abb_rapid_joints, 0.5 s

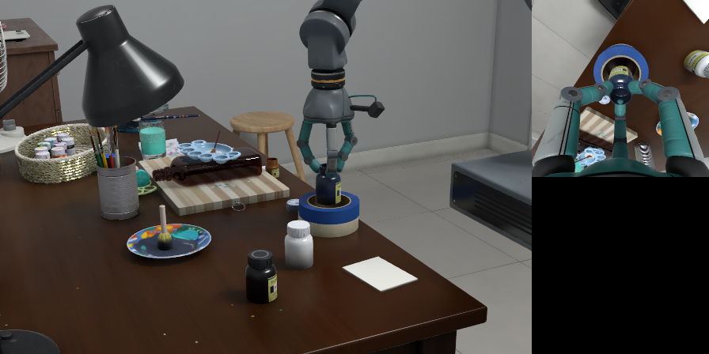R joints -48 36 115 -9 34 -62, 360 328 115, 0 0 -100, -18 98 0, 26, tips 0 -20 146, 18 10 145, -19 10 146. Torso joints 512. Camera -804 921 544, 88 -35 -32, -38 -92 -3
MoveAbsJ [-47.5,35.8,115.1,-8.7,33.8,-61.5], vmax, fine, tool0;
g_MoveTo 25.6;
Set_thumb [0.0,-20.1,145.9];
Set_index [18.3,10.4,145.5];
Set_middle [-18.5,10.3,145.6];
Set_torso [511.6];

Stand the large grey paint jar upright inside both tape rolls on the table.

MoveAbsJ [-47.6,41.6,115.8,-6.6,26.3,-59.5], vmax, fine, tool0;
g_MoveTo 10.9;
Set_thumb [0.0,-12.5,143.0];
Set_index [9.4,5.5,141.5];
Set_middle [-8.6,4.1,140.7];
